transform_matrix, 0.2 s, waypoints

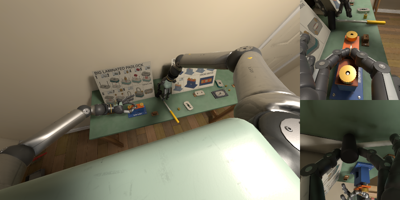R 572 -242 919, 1 38 -93, -97 -24 -11, 27, tips 0 -24 144, 23 77 145, 0 20 146, -23 77 145. L 482 -5 953, 3 -94 -34, -100 -2 -4, 0, tips 0 8 144, 23 -78 145, 0 -5 146, -23 -77 145. Base. Head -16 58. Camera 122 -19 1601, 50 -15 -85, -28 -96 0
right matrix: 0.260 -0.966 0.007 0.572 -0.894 -0.238 0.380 -0.242 -0.365 -0.105 -0.925 0.919; gripper: 0.027; thumb: 0.000 -0.024 0.144; index: 0.023 0.077 0.145; middle: 0.000 0.020 0.146; ring: -0.023 0.077 0.145
left matrix: -0.031 -0.999 0.032 0.482 -0.341 -0.020 -0.940 -0.005 0.940 -0.040 -0.340 0.953; gripper: 0.000; thumb: 0.000 0.008 0.144; index: 0.023 -0.078 0.145; middle: 0.000 -0.005 0.146; ring: -0.023 -0.077 0.145
base: 0.000 0.000 0.000
head: -0.286 1.021

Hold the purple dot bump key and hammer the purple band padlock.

right matrix: 0.260 -0.966 0.005 0.572 -0.894 -0.238 0.380 -0.242 -0.365 -0.103 -0.925 0.920; gripper: 0.012; thumb: 0.000 -0.013 0.141; middle: 0.000 0.004 0.141; ring: -0.023 0.078 0.145
left matrix: -0.030 -0.999 0.034 0.482 -0.340 -0.022 -0.940 -0.006 0.940 -0.040 -0.339 0.953; thumb: 0.000 -0.005 0.138; index: 0.023 -0.077 0.145; middle: 0.000 0.019 0.132; ring: -0.023 -0.076 0.145
head: -0.284 1.019
